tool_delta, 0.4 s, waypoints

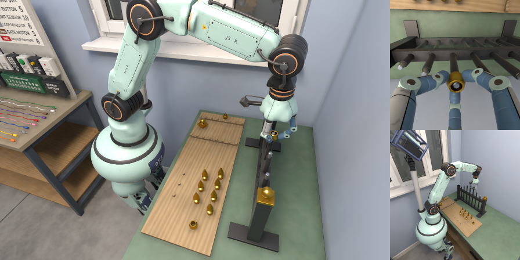R 214 453 469, 8 100 5, 73 -9 67, 23, tips 0 -18 146, 18 10 146, -17 10 146. Base. Camera 787, -3 67 74, 100 5 0

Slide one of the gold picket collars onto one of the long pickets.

R501496543500500500485t500510496i485492493m512494494 B500500500
